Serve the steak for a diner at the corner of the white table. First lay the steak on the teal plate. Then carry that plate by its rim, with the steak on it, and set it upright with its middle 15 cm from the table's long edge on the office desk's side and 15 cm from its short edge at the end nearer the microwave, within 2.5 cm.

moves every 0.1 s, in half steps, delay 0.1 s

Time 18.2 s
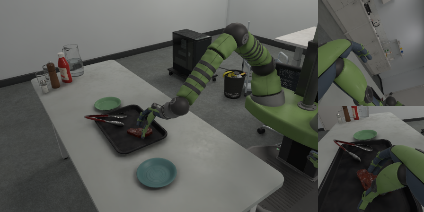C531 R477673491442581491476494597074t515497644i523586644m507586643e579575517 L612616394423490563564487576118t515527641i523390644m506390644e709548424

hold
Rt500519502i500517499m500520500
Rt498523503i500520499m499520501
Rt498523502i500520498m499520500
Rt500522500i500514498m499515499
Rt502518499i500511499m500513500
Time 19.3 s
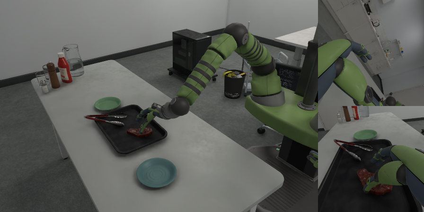C531 R477673491442581490476494597070t515536646i524620641m506621644e580575517 L612616394423490563564487576118t515527641i523390644m506390644e709548424

R497524503
R497532503
R499534504
R499530504
R499528504
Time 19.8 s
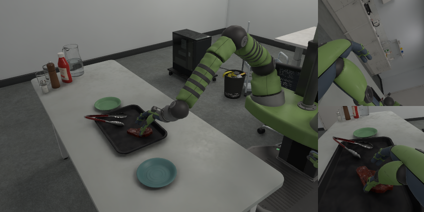C531 R477677491442581490476494597070t515536646i524620641m506621644e578578516 L612616394423490563564487576118t515527641i523390644m506390644e709548424

R499520504
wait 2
R501500502
Rt499502500
Rt499504499
Rt498500499i500493502m501492501
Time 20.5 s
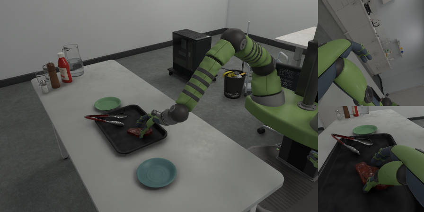C531 R477681491442581490476494597070t516536646i524620641m506621644e577580515 L612616394423490563564487576118t515527641i523390644m506390644e709548424

Rt497498500
Rt498498500i500492502m501492501
Rt499498501i500492502m501492501
Rt500498501i500492502m501492501
Rt501498501i500494501m500492501
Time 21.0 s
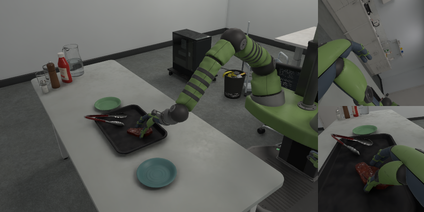C531 R477681492442581491476494597059t514536646i524609644m508611645e577580515 L612616394423490563564487576118t515527641i523390644m506390644e709548424

Ri500496500m499492500
Rt502500500m498492500
Rt502505499i499497500m497492500
Rt501505499i499496500m497492500
Rt499503499m497492500
Rt499501500i500496500
